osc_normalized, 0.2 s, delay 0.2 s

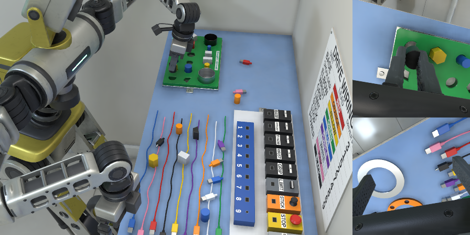R 380 -315 982, 0 0 -100, 0 100 0, 110. L 243 334 927, -23 -6 -97, -25 97 1, 17. Base. Camera 680 -759 1800, -26 68 -69, 93 36 0

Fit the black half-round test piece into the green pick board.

[0.000, 0.000, 0.000, 0.000, 0.000, 0.000, -1.00, -0.005, 0.003, -0.100, 0.001, 0.000, 0.016, 1.00, 0.000, 0.000, 0.000]
